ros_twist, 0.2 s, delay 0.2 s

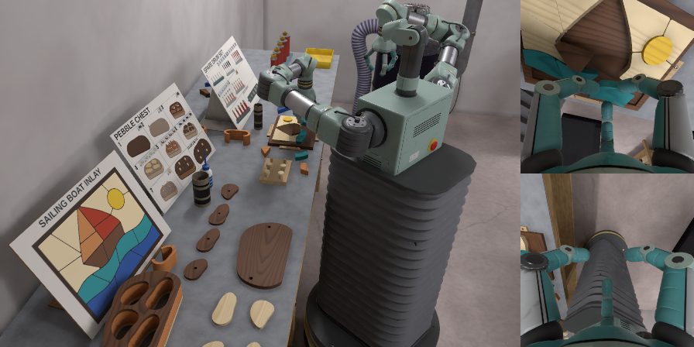R 360 -361 225, 0 0 -100, -97 -26 0, 55, tips 0 -35 137, 31 18 137, -31 18 137. L 498 -61 53, 0 0 -100, 100 -7 0, 30, tips 0 24 133, 18 -10 133, -20 -12 133. Base. Camera -705 1268 981, 62 -56 -55, -67 -74 0

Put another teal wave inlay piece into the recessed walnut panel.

right_twist: {linear: {x: 0.000, y: 0.000, z: 0.000}, angular: {x: 0.00, y: 0.00, z: 0.00}}
right_gripper: {position: 0.055}
right_thumb: {thumb_x: 0.000, thumb_y: 0.000, thumb_z: 0.000}
right_index: {index_x: 0.000, index_y: 0.000, index_z: 0.000}
right_middle: {middle_x: 0.000, middle_y: 0.000, middle_z: 0.000}
left_twist: {linear: {x: 0.000, y: 0.000, z: 0.000}, angular: {x: 0.00, y: 0.00, z: 0.00}}
left_gripper: {position: 0.015}
left_thumb: {thumb_x: 0.000, thumb_y: 0.000, thumb_z: 0.000}
left_index: {index_x: 0.000, index_y: 0.000, index_z: 0.000}
left_middle: {middle_x: 0.000, middle_y: 0.000, middle_z: 0.000}
cmd_vel: {linear: {x: 0.000, y: 0.000}, angular: {z: 0.00}}
